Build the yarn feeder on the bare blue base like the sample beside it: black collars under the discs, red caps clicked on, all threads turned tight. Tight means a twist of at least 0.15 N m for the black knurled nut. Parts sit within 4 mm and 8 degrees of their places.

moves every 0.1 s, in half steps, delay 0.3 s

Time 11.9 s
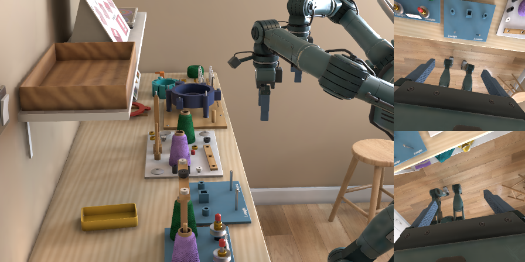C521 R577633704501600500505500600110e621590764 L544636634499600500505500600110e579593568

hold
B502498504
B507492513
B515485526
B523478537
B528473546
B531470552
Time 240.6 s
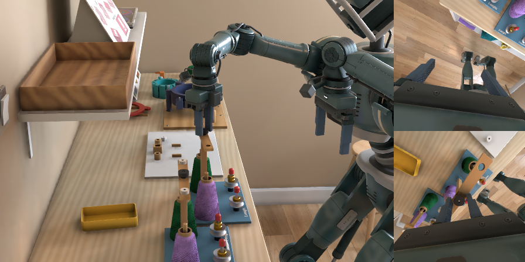C521 R505654638500600500560500580034e531604708 L578636578499600500472500596110e633608534

R500500500499608502500e506482501
R500498500498608499500
R500498500498610499500
R500498500500610500500
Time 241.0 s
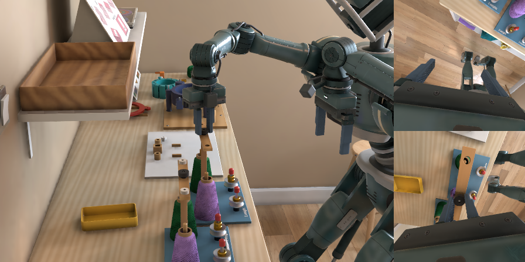C521 R505655638500600500592500539025e532602708 L578636578499600500472500596110e633608534

R500498500500608500500
R500498500500610500500
R500498500500610500500
R500500500500608500500e509480496
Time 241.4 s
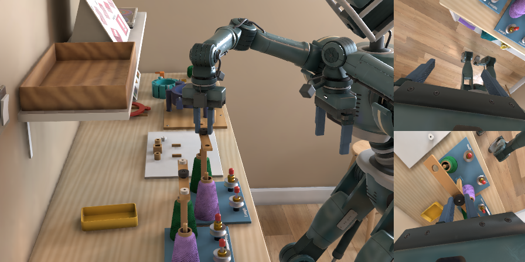C521 R505655638500600500592500461024e533599708 L578636578499600500472500596110e633608534

R500500500500608500500
R501500498500608500500
R501498498500608500500
R500498500500610500500
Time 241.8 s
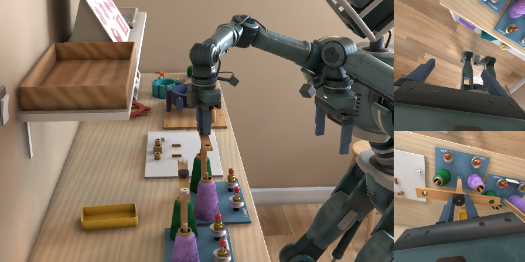C521 R505654638500600500536500407024e534596707 L578636578499600500472500596110e633608534

R500498500500610500500
R500500500500608500500
R500500500500604500500e513478493
R500500500500460500500
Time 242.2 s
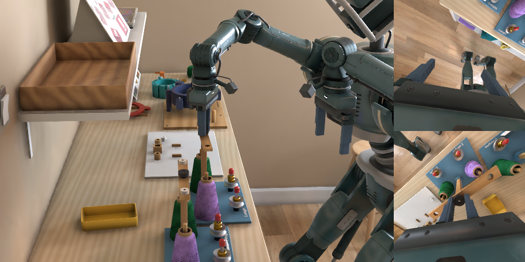C521 R505655638500600500467500405024e536593706 L578636578499600500472500596110e633608534

hold
hold
hold
hold
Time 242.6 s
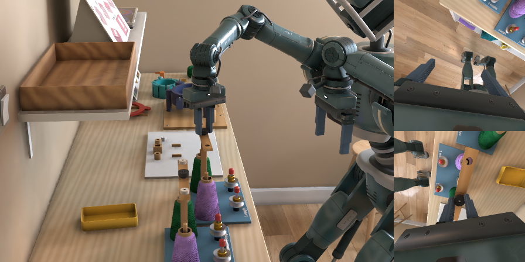C521 R505654638500600500423500436024e537590705 L578636578499600500472500596110e633608534

R500500500500514500500
R500500500500528500500
R500500500500522500500
hold
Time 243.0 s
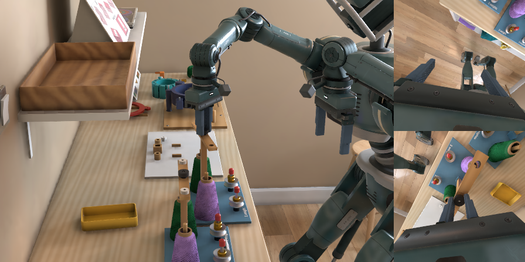C521 R505654638500600500439500421024e536592706 L578636578499600500472500596110e633608534

hold
R500498500500516500500
R500498500500528500500
R500498500500522500500
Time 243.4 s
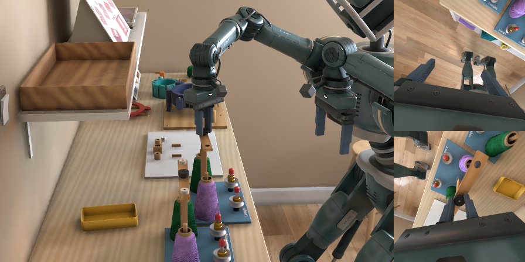C521 R505655638500600500429500430024e537591706 L578636578499600500472500596110e633608534

hold
hold
hold
hold
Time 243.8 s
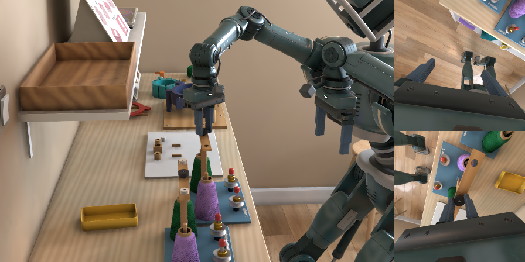C521 R505655638500600500421500439024e537591705 L578636578499600500472500596110e633608534

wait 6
R500498500500502500514
hold
hold
hold
R500492500
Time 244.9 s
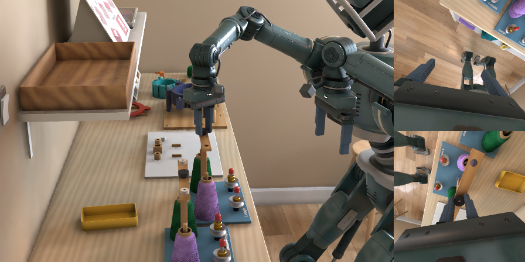C521 R505655638501600500420500440025e537591705 L578636578499600500472500596110e633608534

R502474501
R501472503500508500497
R500486512500522500500
R498496517500532500500
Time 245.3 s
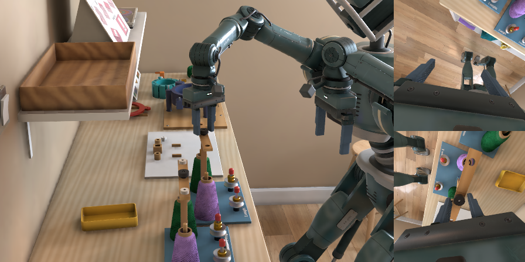C521 R504654638500600500420500440038e537590705 L578636578499600500472500596110e633608534

R498500517500536500500
R498500517500536500500
R499500518500534500500
R498500520500534500500
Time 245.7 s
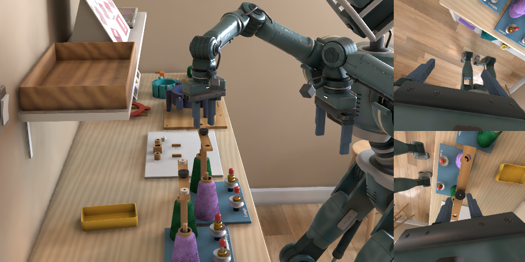C521 R504650640500600500412500452035e538588707 L578636578499600500472500596110e633608534

R499500518500534500500
R498508512500526500500
R499522506502514501500
R499532502
